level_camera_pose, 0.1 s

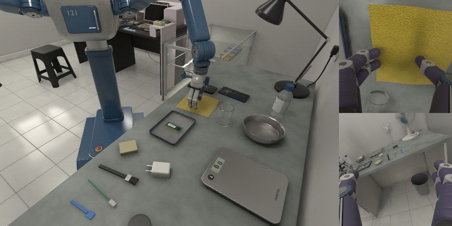R -646 365 532, 83 11 -54, -54 37 -76, 126, tips 0 -75 146, 12 74 147, -12 74 147. L 130 485 710, -1 100 -1, 48 1 88, 60, tips 0 43 146, 12 -34 147, -12 -34 147. Camera 1316, 1 61 79, 100 -2 0
R339591383583511446446537424126t500500500i500500500m500500500 L532621428499600499548501588060t500500500i500500500m500500500

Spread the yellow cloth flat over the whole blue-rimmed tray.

L532623427499600499548501587048t500489500i500502500m500502500
